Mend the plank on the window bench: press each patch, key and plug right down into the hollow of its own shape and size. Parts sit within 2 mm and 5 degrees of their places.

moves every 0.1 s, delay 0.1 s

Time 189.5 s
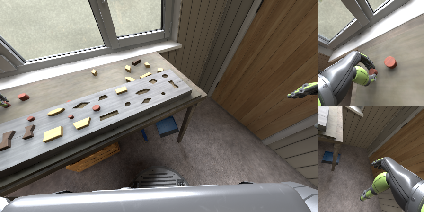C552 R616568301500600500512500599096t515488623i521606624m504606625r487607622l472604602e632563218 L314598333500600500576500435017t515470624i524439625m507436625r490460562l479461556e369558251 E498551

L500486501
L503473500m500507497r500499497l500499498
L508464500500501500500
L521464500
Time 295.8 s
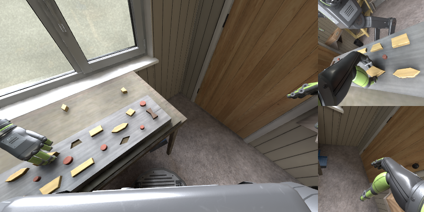C552 R616568301500600500512500599096t515488623i521606624m504606625r487607622l472604602e632563218 L393611276503600499409503542029t516476624i523432625m506433625r490457556l478458551e369560218 E498551

hold
hold
L500498501502501501500
L501498500503501502500
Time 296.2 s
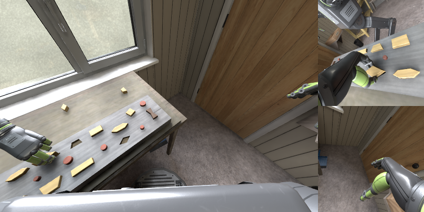C552 R616568301500600500512500599096t515488623i521606624m504606625r487607622l472604602e632563218 L393611276503600500409503542029t516476624i523432625m506433625r490457556l478458551e369560218 E498551

L501501500
L500505501
L500507501
L500506501
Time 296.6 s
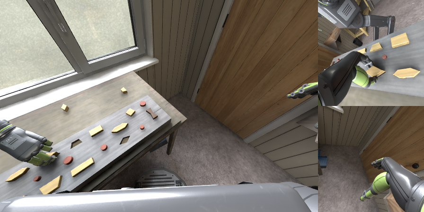C552 R616568301500600500512500599096t515488623i521606624m504606625r487607622l472604602e632563218 L393612276501600502410500543029t516476624i523432625m506433624r490457556l478458551e369560217 E498551

L500507501
L500509500
L500509500500500500500
hold
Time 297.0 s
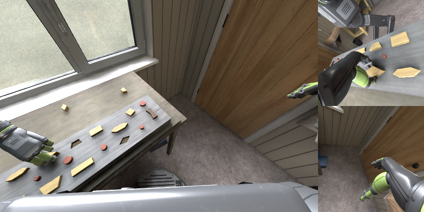C552 R616568301499600500512500599096t515488623i521606624m504606625r487607622l472604602e631563218 L393612277501600503410500543028t516477624i523433625m506434624r490457556l478458551e369560217 E498551

hold
L499503500
L499499500
L500496500
